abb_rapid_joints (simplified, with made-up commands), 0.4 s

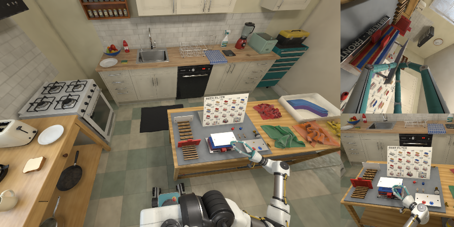R joints 142 131 -122 90 147 -79 -82, 387 -538 138, 70 71 -2, 1 2 100, 1, tips 0 -7 199, 5 5 198, -4 5 198. Torso joints 339. Base. Camera 86 -21 997, 60 -6 -79, -11 -99 -1
MoveAbsJ [141.9,130.6,-122.3,90.3,147.1,-79.0,-82.0], v10, fine, tool0;
g_MoveTo 0.7;
Set_thumb [0.0,-7.1,199.0];
Set_index [4.6,4.9,197.8];
Set_middle [-4.3,4.8,197.6];
Set_torso [339.0];
Set_base [0.0,0.0,0.0];

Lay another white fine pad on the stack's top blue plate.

MoveAbsJ [142.0,130.7,-122.6,90.2,147.1,-79.0,-82.2], v10, fine, tool0;
g_MoveTo 3.0;
Set_thumb [0.0,6.4,193.8];
Set_index [-7.8,-4.1,191.8];
Set_middle [7.2,-4.1,191.8];
